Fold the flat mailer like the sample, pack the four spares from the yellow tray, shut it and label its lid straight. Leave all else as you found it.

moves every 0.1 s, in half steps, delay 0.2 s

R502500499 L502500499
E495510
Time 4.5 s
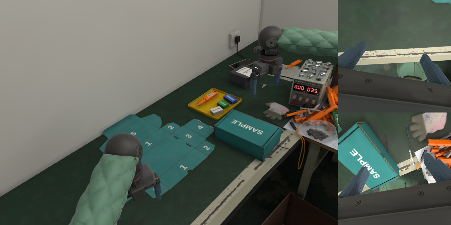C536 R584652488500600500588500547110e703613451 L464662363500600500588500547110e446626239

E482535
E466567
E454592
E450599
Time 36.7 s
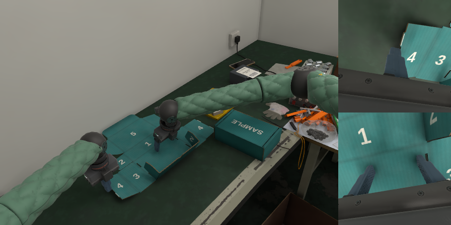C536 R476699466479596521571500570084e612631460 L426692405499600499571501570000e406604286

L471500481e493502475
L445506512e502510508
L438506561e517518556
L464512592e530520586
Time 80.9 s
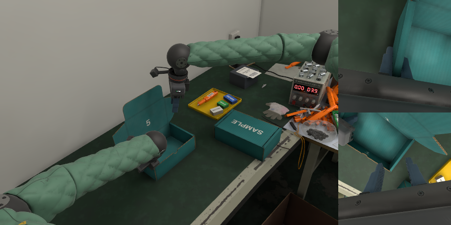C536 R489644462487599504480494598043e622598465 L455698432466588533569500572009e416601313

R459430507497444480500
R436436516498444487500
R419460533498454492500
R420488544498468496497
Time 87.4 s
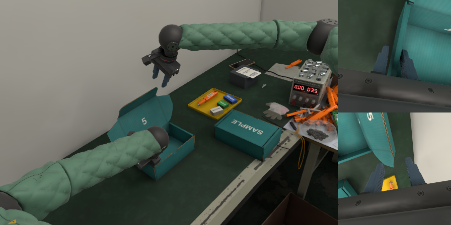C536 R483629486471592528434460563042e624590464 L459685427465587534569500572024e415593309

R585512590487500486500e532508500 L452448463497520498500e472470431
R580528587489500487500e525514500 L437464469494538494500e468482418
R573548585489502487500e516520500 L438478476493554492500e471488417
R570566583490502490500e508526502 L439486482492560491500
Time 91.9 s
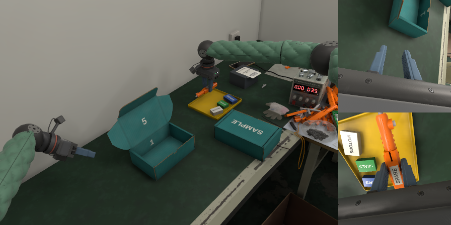C536 R529679537500600501430500571025e632609464 L415664421565570531568466435032e405612280

R460488372498498499500
R459490369
R460490372
R460490372e490496501
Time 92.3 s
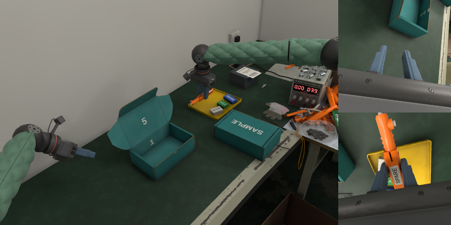C536 R521675510500600501429500570025e638607464 L415664421565570531568466435032e405612281

R452494374499498502500e476494502
R439498376
R429504382
R425508389498498499500
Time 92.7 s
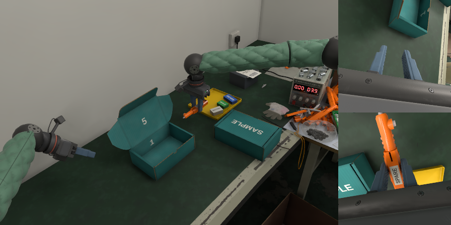C536 R512673487500600501428499570025e637606464 L415664421565570531568466435032e405612281

R421510388e418508499
R422508394e417506497
R424506395e412508494
R430508401e415512491
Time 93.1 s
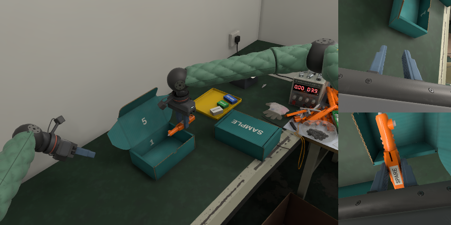C536 R496675463500600500428500569025e623608464 L415664421565570531568466435032e405612281

R455504438e442510493
R485500478e479502497
Re494506499
hold
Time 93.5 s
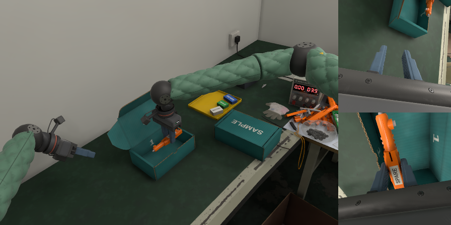C536 R483676446501600500428500569025e608609463 L415664421565570531568466435032e405612281

hold
hold
hold
R504500500
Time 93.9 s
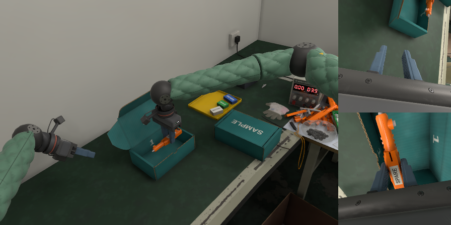C536 R483676446500600500428500569025e608610463 L414664421565570531568466435032e405612281

hold
hold
R502500501
hold
hold
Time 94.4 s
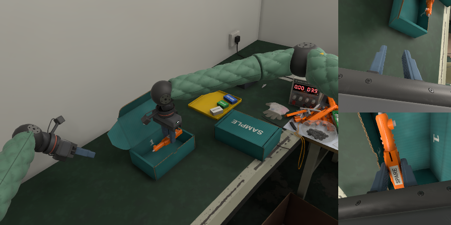C536 R484676446500600500428500569025e608610463 L415664421565570531568466435032e405612281

R501536498
R501572498
R502590497e490544494
R499580497e485534494
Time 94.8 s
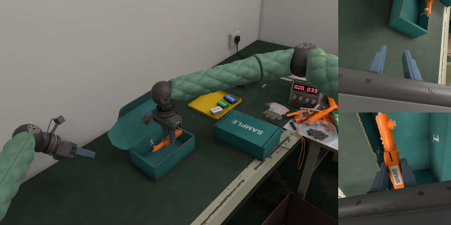C536 R484682447500600500428500569025e608614463 L415664421565570531568466435032e405612281

R502564497
R501542498500502500508
R501522498
hold
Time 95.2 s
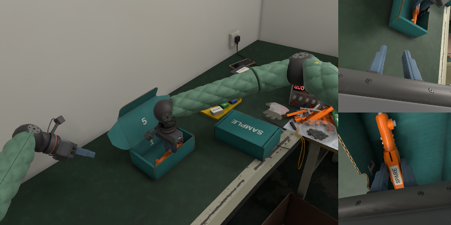C536 R484696446500600500428500569025e607619462 L415664421565570531568466435032e405612281

hold
R503490499
R503442499
R502392501e503452506
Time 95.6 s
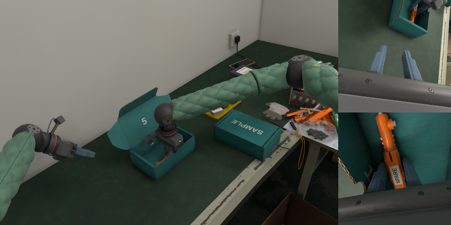C536 R484699446501600500428500570033e606620462 L415664421565570531568466435032e405612281

R507374511501504503500e516438509
R524388527500512500500
R549434560498528499500
R569476590500542500500
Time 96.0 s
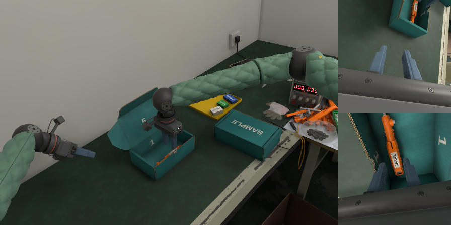C536 R485677448499600500430499571033e611609463 L415664421565570531568466435032e405612281

R583504605500548500500e580500504
R583506605500550500500e572496502
R583506602500550500500e564500500
R584508603500550500521e561506498
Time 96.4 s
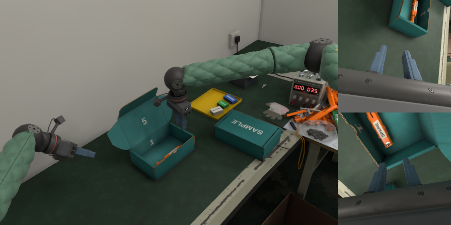C536 R500672468500600500455500589033e627607465 L415664421565570531568466435032e405612281

R584506598500552500500e558506496
R589506594501558498500e556504495
R594508590501562498500e557506493
R593508587502564501500e555506492 L501500498
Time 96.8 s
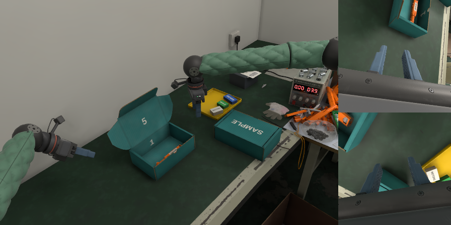C536 R515673487500600499488501599054e639607464 L415664421565570531568466435032e405612281

R593506587502564501500e551498492
R594508585500564500500
R595508588500566500500
R596508586501566498500
